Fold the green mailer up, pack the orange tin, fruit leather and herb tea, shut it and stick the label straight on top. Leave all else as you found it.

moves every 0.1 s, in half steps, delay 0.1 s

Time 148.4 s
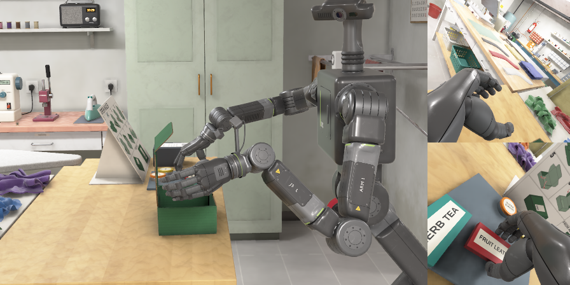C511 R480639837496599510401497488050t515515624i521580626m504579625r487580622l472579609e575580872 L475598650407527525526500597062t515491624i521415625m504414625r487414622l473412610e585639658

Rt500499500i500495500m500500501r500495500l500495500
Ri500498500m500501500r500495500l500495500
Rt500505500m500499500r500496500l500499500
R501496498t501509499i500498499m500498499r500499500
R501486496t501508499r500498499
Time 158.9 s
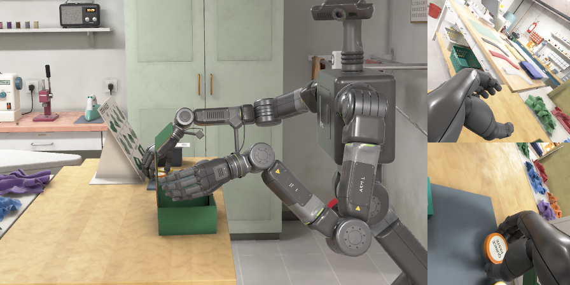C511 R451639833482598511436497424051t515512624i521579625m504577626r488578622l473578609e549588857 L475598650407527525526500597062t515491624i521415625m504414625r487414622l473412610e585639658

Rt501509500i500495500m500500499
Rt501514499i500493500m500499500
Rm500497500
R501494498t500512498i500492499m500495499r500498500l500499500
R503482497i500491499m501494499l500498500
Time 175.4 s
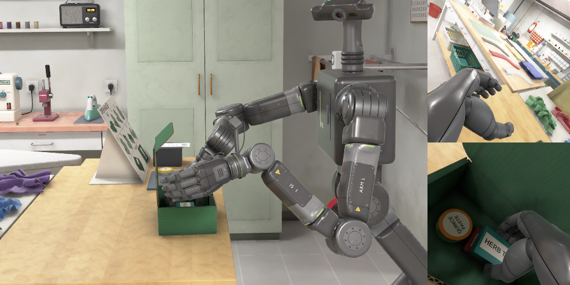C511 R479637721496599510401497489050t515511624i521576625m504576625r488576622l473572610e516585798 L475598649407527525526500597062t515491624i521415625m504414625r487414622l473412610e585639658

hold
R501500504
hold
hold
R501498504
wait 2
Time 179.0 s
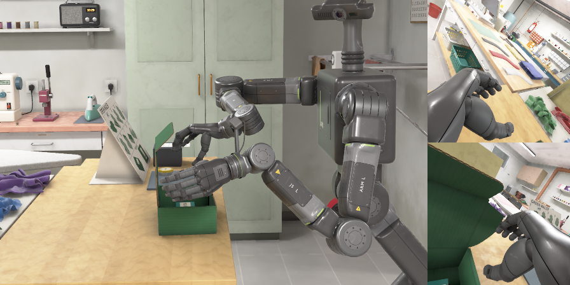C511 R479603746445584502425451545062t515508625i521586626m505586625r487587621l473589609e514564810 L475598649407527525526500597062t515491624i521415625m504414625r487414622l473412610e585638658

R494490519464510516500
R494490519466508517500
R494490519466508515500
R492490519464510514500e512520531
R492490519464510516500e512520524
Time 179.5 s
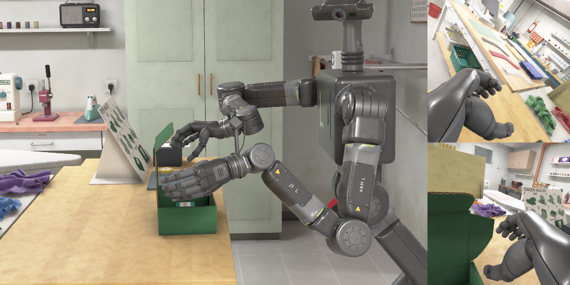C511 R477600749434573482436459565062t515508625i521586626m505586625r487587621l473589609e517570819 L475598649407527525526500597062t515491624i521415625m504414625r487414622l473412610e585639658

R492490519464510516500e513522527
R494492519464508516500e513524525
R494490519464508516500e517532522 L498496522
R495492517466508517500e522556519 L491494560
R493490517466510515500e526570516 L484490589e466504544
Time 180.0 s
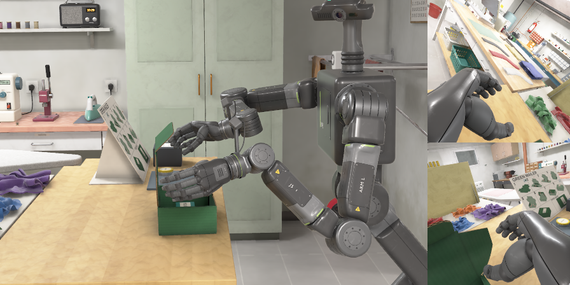C511 R474597753423554467447475581062t515508625i521586626m505586625r487587621l473589609e520576826 L475598651407527525526500597062t515491624i521415625m504414625r487414622l473412610e584639659

R492494519464510514500e530574513 L482492597e464498529
R489492516464510516500e531568509 L476494587e462492508
R486494512466508515500e528562504 L471500571e462490503
R468502497475506513500e522560488 L476502545e471492498
R440512478485504508500e515562463 L487502521
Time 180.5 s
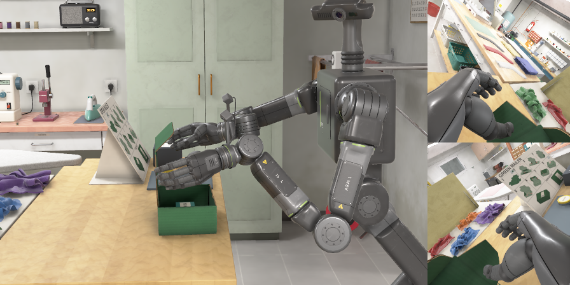C511 R470595757414530460457497590062t515508625i521586626m505586625r487587621l473589609e528597828 L468597673407527525526500597062t515491624i521415625m504414625r487414622l473412610e573638665

R439516474e509550457
R467508484e505526476
hold
R502498501
hold
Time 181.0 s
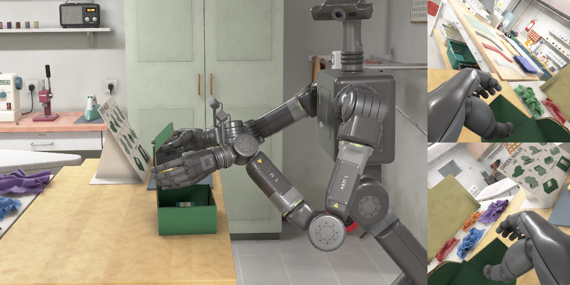C511 R461597753412526460458500591062t515508625i521586626m505586625r487587621l473589609e530603822 L467597675407527525526500597062t515491624i521415625m504414625r487414622l473412610e573637665

R502498501
hold
R502496499
R502496499
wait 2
R490502493e502512488 L489502503
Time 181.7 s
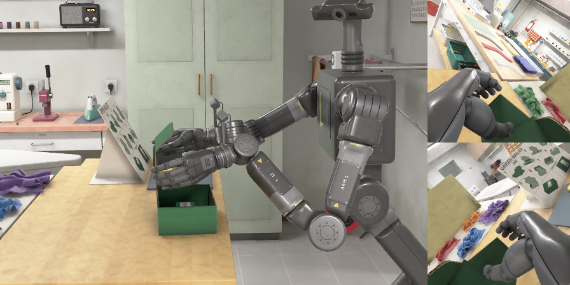C511 R461597753412526460458500591062t515508625i521586626m505586625r487587621l473589609e530603822 L467597675407527525526500597062t515491624i521415625m504414625r487414622l473412610e573638665

R479504487t500501500i500499500m499498500r500497500l500499500e505522476 L477504508t500498500i500501500m500502500r500502500l500501500
R480506484t500503500m499499500l500497500e505524475 L478506512499502502500t500495500i500502500m500501500l500502500
R489504486500498500500t500510500i500496500m500497500r500495500l500495500e506520481 L486502512t500497500m500502500l500501500
R499502489t500503500m500496500l500497500e506518487 L497502512500502500500t500496500i500502500r500503500l500503500e496498493
R504498493499498502500t500501500i500499500m500498500r500495500l500496500e509516490 L502498509500502500500t500490500i500506500m500504500r500505500l500505500e496494484
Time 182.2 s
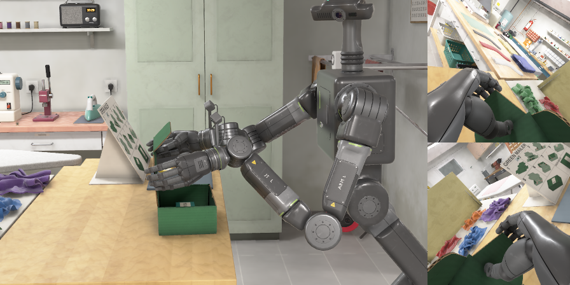C511 R457598750413527459457500590054t515514625i521583626m504583625r487583621l473584610e530607818 L463599677407526526527500596056t515488624i521417625m504416625r487416622l473414610e571637667

R505498497t500509498i500494499m500496499e511514493 L505498504500502500500t501482498i499510499m500506499
R506498502t501520497i500489499m500494499r500497500l500495500e512516495 L506498500t502474494i499514498m500509498l500505499
R508498502t502526494i500486498m500491498r500497500e511516497 L507498498t502478494i500512498m500508498r500504500l500504500
R507498504t501517496m500492499l500494500e509514497 L507498498t502483495i500513498m500509499l499506500
R507498504t501511497i500491499r500497500e506510500 L507498498t501491498r500503500l499507500
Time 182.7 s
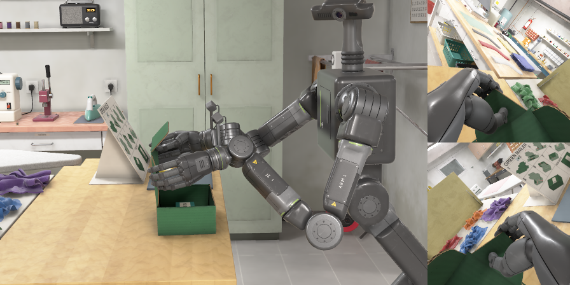C511 R458598750413526458457500590025t516533621i521573625m504574624r487579621l473579610e533611816 L464599677407526527528500596022t516464620i521428624m504426623r487421622l473422609e571636664

R505498504t501505499r500497500 L507498498t500495500i500510499m500505501r500503500l500507500
R505498504t500502499i500495499 L507498498t500498500i500507499
R507500504t501509498i499489498m500494500r500497500l500496500 L507498498t500494499i500508499m500504500r500503499l500505500
R507500504t501510497m500493500r500497500l500494500 L506498500i499506499r500503499
R509498505t501511497i499490499m500493500r500497500l500493500 L508498500t500490497i499508499m500504499l500504500
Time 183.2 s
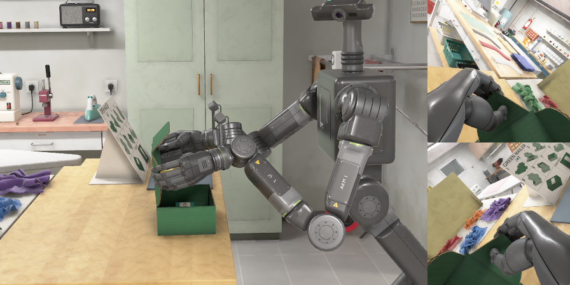C511 R460598751413526458456500590015t516538621i521568624m504568624r487575621l473573610e534613817 L465599676407526527528500596013t516462621i521434624m504434624r487426621l473431609e572637663

R509498505t501512496i500490498m500495499r500497500l500494500 L511498499t501488495i499508498m500503499r500502500
R508500502t501512496i500490498m500495499r500497500l500495500 L511498499t501487495i500510498m500504499l500503500
R510500503t502512496m500495499r500497499l500496500 L511498499i500510498m500505500r500502500l500503500
R510500501t502513495m500495499r500497499e510512495 L510498501m500505499r500502500
R512498502t501513495i500492499m500495499r500497500l500498500 L512498502500500500500t502488495i500508498m500505499l500503500
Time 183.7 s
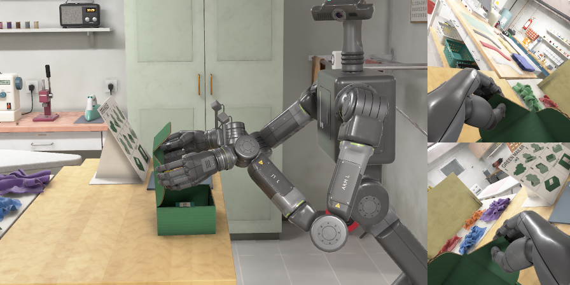C511 R462598751413526458456500590006t516541621i521562624m504563624r487571621l473564610e535614818 L468599676407526527528500596005t516458620i521439624m504437624r487429621l473436609e574637663

R513498500500500500500t501514495r500498500l500498500 L512498503t502487495i500508498r500502500
R513498500m500495498l500497500 L513498504t502487495m500505499l500502500
R513498498500498500500t502514494i499492498m501494498r500498500l500497500 L513498506500500500500t502487495r500502500l500502500
R513498498t502514494i499492498m501493498l500497500 L513498506500502500500t502487495i499508498m501506498
R514498496r501498500 L512498508l500502500
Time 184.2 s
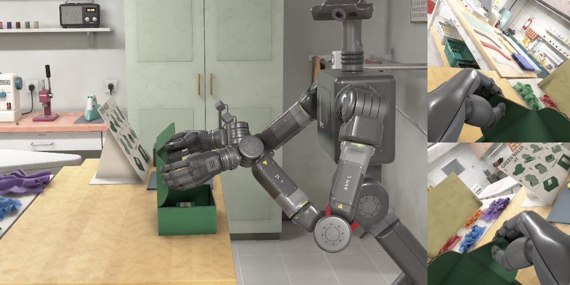C511 R465598751414526457455500589002t516543621i521559624m504561624r487569621l473560610e537615818 L470599677408526528529500596002t516456620i521441624m504438625r487431621l473439609e576638663

R517496486t501514494i500492498m500493498r501497499e508516481 L516496517t501487494i500508498m501507497r500502500
R521496477t501515494m500492498l500499500e512526466 L517496526i500508498
R521496471m500492497e509522463 L515496534m500507497r500502500l500501500
R518496466t501512495i499491497m500490497l500499500e500512466 L512496537t501490496i499510497m500509497r500502500e495502515
R513496464i499489496m500489496e498508466 L507496540i499511496e489498501
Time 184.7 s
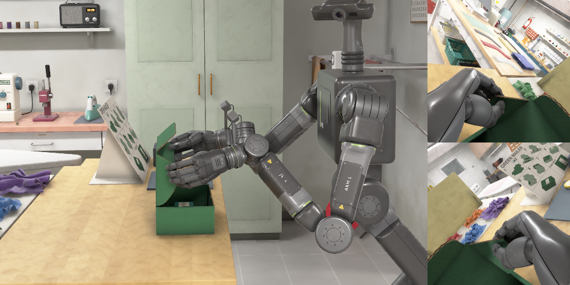C511 R469598747413526458456500590000t517547620i521560625m504561625r488566620l472556609e539619813 L474599682408526528529500596000t516452619i521440625m504438624r487433621l472445608e578639665

R509498461i499488496l500503501e503514461 L503496538i500513496m500509497r500502500l500496501e483494493
R508498461e509520455 L499498537t501487494i500512496m500506498l500501500e483496501
R505498462l500505501e508516459 L497498537t501484492i500511496m500505498r500502500l500501500
R501496475t501512494m501492497l501503501 L498498529i500511496
Rt500517492i500490497m501494498 Lt500483492r500502500
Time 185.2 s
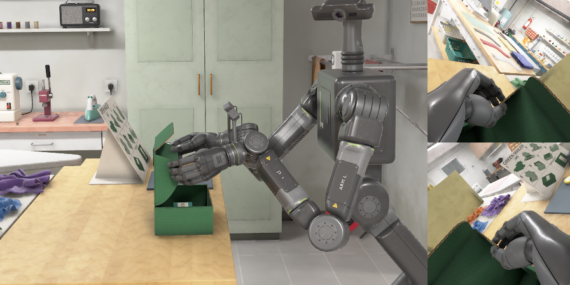C511 R471598739413526458457500590001t517543622i521559625m504559624r488566620l472557609e540623803 L474598689407526527528500596002t517457622i521440625m504441624r487436621l472443609e574638667

R502498492t500518491
hold
Lr500502500
R509502492t499515492 L505502510t499485493
R519510493498494501500t498514493i499490497 L516510511501506502500
R527516493497494503500 L526516512t499486493i499511497m500505499r500501500
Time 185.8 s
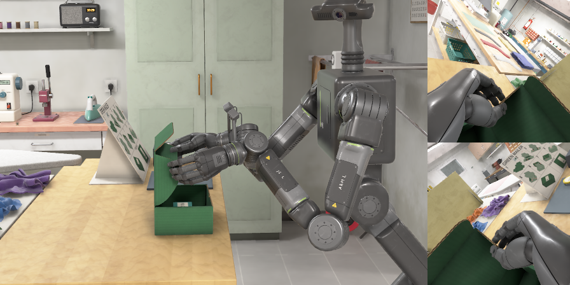C511 R471598739413526459457500590001t518543622i521560625m504559625r488566620l473556609e540623802 L475599690407526526527500596002t517457622i521439625m504440624r487439621l472443609e574639668

R529520494 L530520513501504502500
R529524494499496502500 L528522512501504502500
R527526493499496502500 L524526511501504502500t500487494r500501500
R525528493498496501500e517510513 L524528511
R523530494e522514511 L522530511502504501500
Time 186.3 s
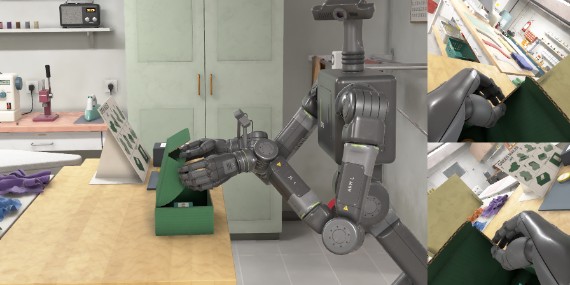C511 R478603740412522458457499590002t516543622i521560625m504559625r488566620l473556609e546627804 L482603690406523527528500596002t516457622i521439625m504440625r487440621l472443609e584641667

R521532494498494499500i499491497m500494497e537526503 L520532510502504501500
R519534493t501514493e542528500 L518534510502506501500
R517536492500496500500i499492498 L516536511
R514536494 L514538510501504498500i500511497r500501500e533498487
R511534497499496498500t502515493m500495498 L510534507501504498500
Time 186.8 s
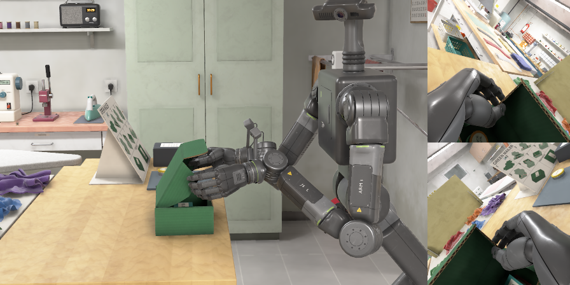C511 R484609740411519458457499590002t515542622i521560625m504559625r488566620l473556609e553632806 L488609691406519528528501596002t515457622i521439625m504441625r487440621l472443609e595641665

R506526502 L504526499501504498500
R500518506501496498500 L500516492501504498500m501503499r500501500
R496508513 L498508485
R494504513 L496502486
L495502494t504486494i498508498r500501500
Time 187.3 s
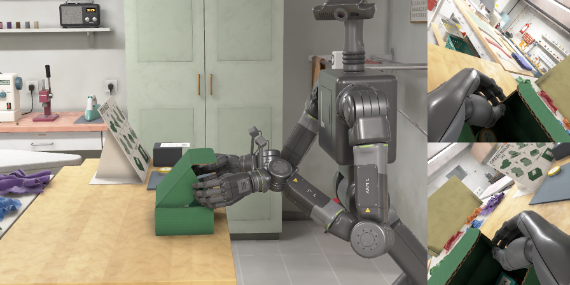C511 R486613742411517457456499590000t514542622i521558625m504558624r488566620l473556609e557633810 L490614689406518528529501596000t514457622i522441625m504442625r487442621l472443609e600641661

Rt504515493i499495498
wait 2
Rt502508497i500497499m500498499
Rt499500500i500500501m500499500
Rt500499500i500501500m500501500r500501500l500501500 Lt505486493i499507497r500501500
Rt500498500i500502500m500502500r500502500l500502500
Rt500498500i500502500m500503500r500503500l500503500
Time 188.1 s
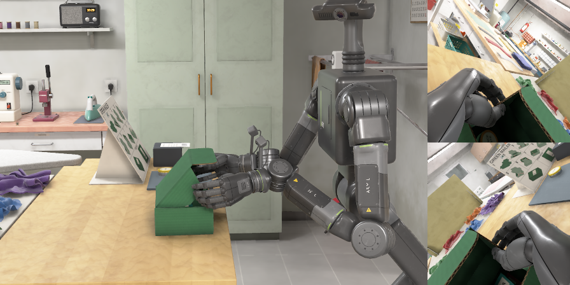C511 R486613743412518456455499590002t514541622i521559625m504558625r488566620l473557609e557633811 L490614688406518529529500596000t514457622i521442625m504442625r488443621l472443609e601640660

Rt500498500i500503500m500503500r500504500l500504500
Rt500498500i500503500m500503500r500501500
Rm500501500r500499500
R509498505t500494500i500504500m500503500r500501500l500506500 L498502501
R529494509t501492502i500503501m500503501r500501501l500508500 Lt506486493m500503498r500501500
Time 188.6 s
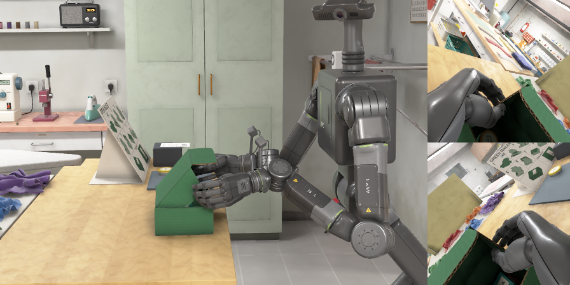C511 R486614742412519456455499589009t514538622i521563624m504562624r488569620l473561609e557633811 L490614688406519529529500596000t514457621i521442624m505442625r488444621l472443609e601640660

R532490518502498494500t501489502i500505501m500506501r500505501l500508500 Lt506484493i500508498m500504498l500501500
R517488526503498490500t501491502r500503501l500506500
R500486535506498487500t500492501i500505500m500505500r499504500l500505500
R488486540509498484500t500494500i500504500m500504500l500505500
R483484537513496485500m500504500
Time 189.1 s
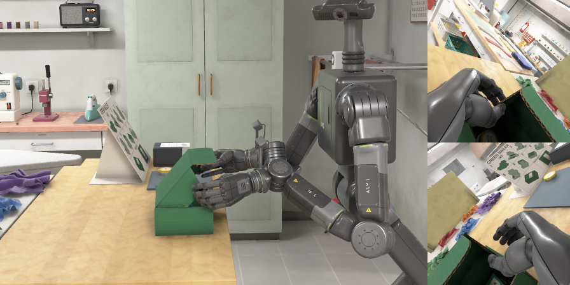C511 R491612748414525456454500589027t515526624i521569625m504569625r488573621l473571609e559633815 L490614688406519529530500596000t515456622i522442625m504442624r488444621l472444609e601640660

R482482532514492488500t500495500i500504500m500504500r500502500l500504500
R482480526517488491500i500504500m500504500r500502500l500503500
R481478522521484494500t500495500i500505500m500504500r500502500l500504500
R479478515525480495500t501496500m500504500r500502500l500504500
R479478508528476498500t501496500i500504500m500504500r500503500l500504500
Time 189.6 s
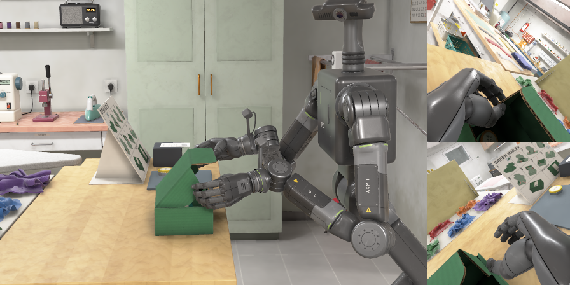C511 R487607755421540453446492584041t514519624i521575625m504575625r487576621l472577610e555628823 L490614688406519529529500596000t515456622i522442625m504441624r488445621l472444609e601640660

R478476504529474500500t500496500i500504500m500504500r500504500l500504500
R480476503527472500500t500496500m500504500r500504500l500504500
R480476503527472500500t500496500i500504500m500504500r500504500l500504500e474450545
R480476503529474500500t500496500m500503500r500503500l500503500 Lt506484493r500501500
R479474502529474500500t500496500i499504500m500504500r500504500l500503500
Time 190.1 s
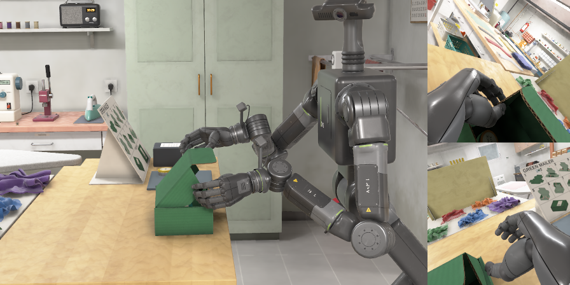C511 R482602756433553448429474565052t515513624i522580625m504581625r487581621l472584610e549617834 L490614688406519529529500596000t516456622i522441625m504441624r488445621l472444609e601640660

R479474502529474500500t500496500i499503500l500503500
R478474504529472500500t500496500i500504500m500504500r500504500l500503500
R480476503527472500500t500496500i500504500m500503500r500503500l500503499
R480476503527474500500t500496500i500504500m500504500r500504500l500503499
R480478498527474500500t500496500i500503500m500503500r500504500e481444523
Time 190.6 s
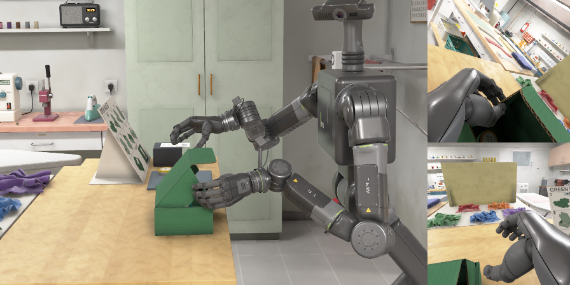C511 R478596757445566449416460537064t515507624i521586625m504586625r487587621l472589609e544604843 L490614688406519529529501596000t516456622i522441625m504441624r487445621l472444609e601640660

R481478494528476496500t500496500i500504500m500504500r500505500l500505498
R484478489526478491500t500497500m500503500 Lt507484492i498509497m500504499r500501500
R489482482525482487500
R491486472524486482500
R496488465523490478500
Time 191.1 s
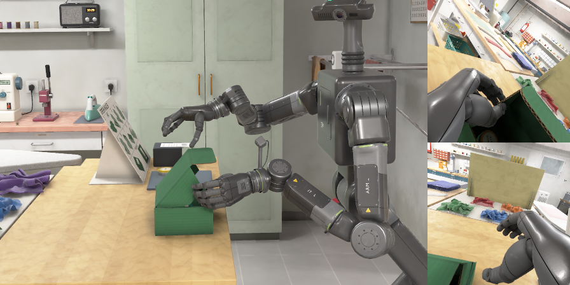C511 R474592755459580457409459509073t515503624i521591625m504591625r487592621l473590609e537591845 L490614688406519529529501596000t516456622i521441625m504441625r487445621l472444609e601641660

R498490458523492473500
R499492454522494469500
R500494452522496467500
R502494452522496467500
R502494452522496467500
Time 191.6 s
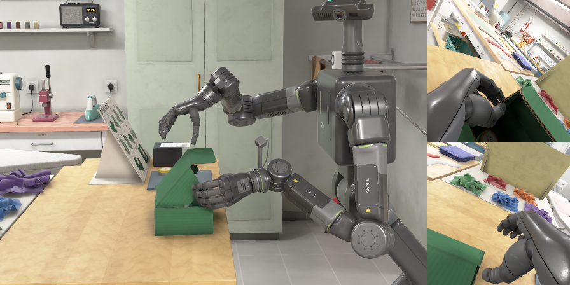C511 R475590745484595473402482497074t515502624i521591625m504591625r487592621l473590609e523581830 L490614688406519529529501596000t516456622i521442625m504442625r487445621l472444609e601641660

R502494452522496469500
R502494452522498469500
R502496451520498468500e475450422
R503498449519496470500e482442428
R511504443518496476500e488442430
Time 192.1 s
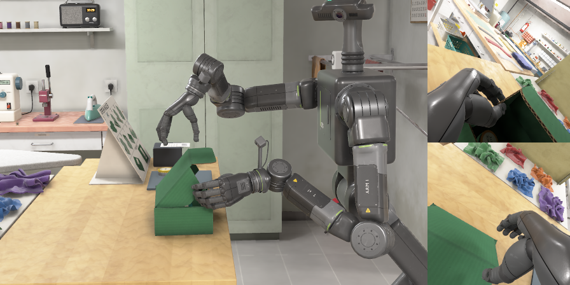C511 R477589733513599492401513493074t515502624i521591625m504591625r487592621l473590609e514570809 L490614688406519529529501596000t516456622i521442625m504442625r487445621l472444609e601641660

R521510431513498483500e493446431
R529516417507500490500e497452426
R536522408e501474425
R531522424e503494440 Lt507483492i499508498
R518510461
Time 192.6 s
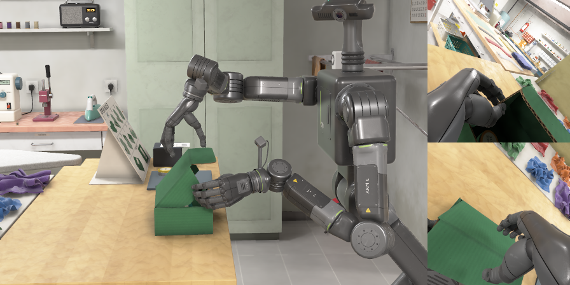C511 R483593714528596503404528493074t515502624i521591625m504591625r487592621l473590609e513558789 L490614688406519529530501596000t516456622i521442625m504442625r487445621l472444609e601640660

hold
Lt506482491r500502499
hold
hold
hold
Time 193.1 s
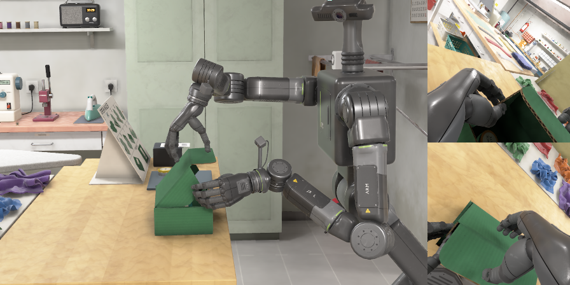C511 R485594709527596502404527493074t515502624i521591625m504591625r487592621l473590609e513558786 L490614688406519529530501596000t516457622i521442625m504442625r487446621l472444609e600641660

R499500502
R499502504 Lr501501500
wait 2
R499498502
hold
Lt505487494i500506498m500503499r500501500
R499504502501500498500 Lt502495498i500502499m500501499
R501510502 Lt500501500i500499500m500499500r500499500l500499500
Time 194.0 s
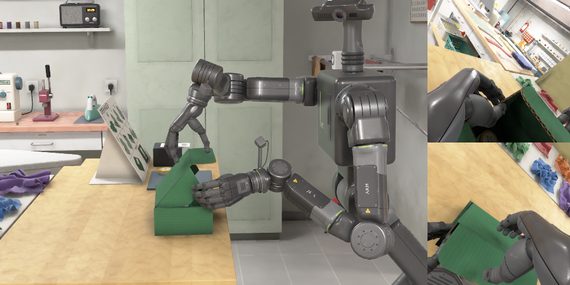C511 R485595709527596502404527493074t515502624i521591625m504591625r487592621l473590609e513558786 L490614688406519529530501596000t516457622i521442625m504442625r488446621l472444609e600641660

R501514502 Lt500501500r500498500l500498500
R501512504499500498500 Lr500499500l500499500
R501508504 Li500499500m500499500r500498500l500499500
Lt500504500i500495500m500495500r500496500l500496500
Lt499509501i500494500m500494500r500492500l500493500
